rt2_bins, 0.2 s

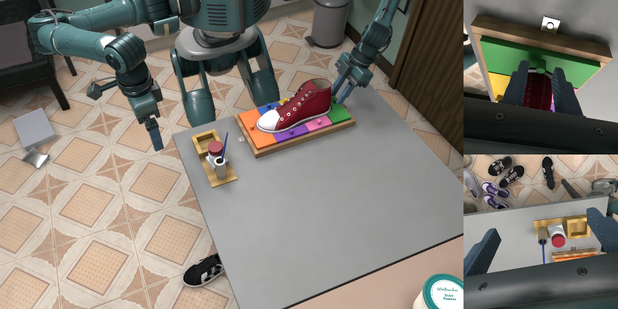R 449 -351 981, 0 0 -100, -100 -7 0, 110. L 364 223 785, 0 -43 -90, 100 -1 1, 30. Base. Camera 1120 -373 1647, -60 19 -77, 37 93 -6

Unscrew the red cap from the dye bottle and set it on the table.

0 128 128 128 128 128 128 0 129 129 155 128 128 128 185 128 128 128
